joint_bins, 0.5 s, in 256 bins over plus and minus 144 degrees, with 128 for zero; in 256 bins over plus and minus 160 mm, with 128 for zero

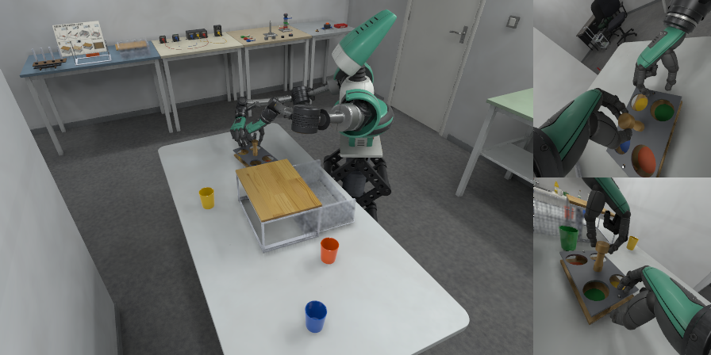R joints 65 10 -51 51 101 -75 -51, 541 56 48, -29 32 -90, 19 94 28, 40, tips 15 19 124, 24 74 125, 6 74 125, -10 41 66, -22 39 59. L joints 121 51 -119 124 61 -68 86, 472 146 113, 0 0 -100, -99 -10 0, 23, tips 15 -27 124, 24 -67 126, 6 -63 125, -10 -40 61, -21 -40 55. Torso joints 293. Base. Camera 156 1519 930, 15 -79 -59, -98 -17 -2

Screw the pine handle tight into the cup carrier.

128 128 128 129 128 128 128 106 128 128 128 128 128 128 128 128 128 128 128 128 128 128 128 126 135 129 120 157 148 63 21 128 127 128 128 128 128 128 128 128 128 127 125 128 128 127 127 128 128 128
